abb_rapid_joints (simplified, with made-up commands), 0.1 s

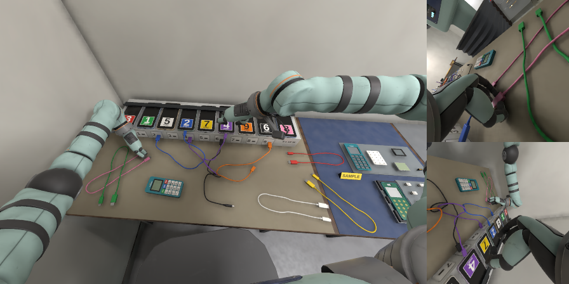R joints 84 75 -74 128 83 -48 6, 470 -126 964, 42 -7 -91, 17 99 0, 13, tips 14 22 91, 15 57 92, 5 36 63. L joints 57 28 -22 46 125 -139 -78, 527 225 759, 6 -9 -99, 81 59 -1, 4, tips 15 -28 89, 15 -53 90, 5 -37 60. Torso joints 216. Base. Head -9 46. Camera 153 -13 1328, 57 -10 -82, -15 -99 2
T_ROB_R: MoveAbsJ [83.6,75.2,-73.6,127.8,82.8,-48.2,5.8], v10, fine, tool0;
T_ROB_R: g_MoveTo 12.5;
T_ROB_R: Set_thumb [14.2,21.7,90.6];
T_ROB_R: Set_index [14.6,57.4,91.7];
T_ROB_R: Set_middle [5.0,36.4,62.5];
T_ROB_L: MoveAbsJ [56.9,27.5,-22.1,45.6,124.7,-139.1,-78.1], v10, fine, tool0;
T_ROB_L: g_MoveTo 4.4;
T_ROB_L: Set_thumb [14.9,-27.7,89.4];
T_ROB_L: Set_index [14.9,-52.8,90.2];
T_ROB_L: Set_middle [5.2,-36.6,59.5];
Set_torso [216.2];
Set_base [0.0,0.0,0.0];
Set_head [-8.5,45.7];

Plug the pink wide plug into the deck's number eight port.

T_ROB_R: MoveAbsJ [83.6,75.3,-73.6,127.9,82.8,-48.2,5.8], v10, fine, tool0;
T_ROB_R: Set_thumb [14.2,21.6,90.7];
T_ROB_R: Set_index [14.7,57.0,92.2];
T_ROB_R: Set_middle [5.1,36.4,62.0];
T_ROB_L: MoveAbsJ [56.6,28.3,-22.6,47.7,126.4,-139.9,-76.2], v100, fine, tool0;
T_ROB_L: g_MoveTo 0.0;
T_ROB_L: Set_thumb [15.4,-32.7,87.3];
T_ROB_L: Set_index [15.8,-47.5,88.4];
T_ROB_L: Set_middle [5.2,-36.6,57.2];
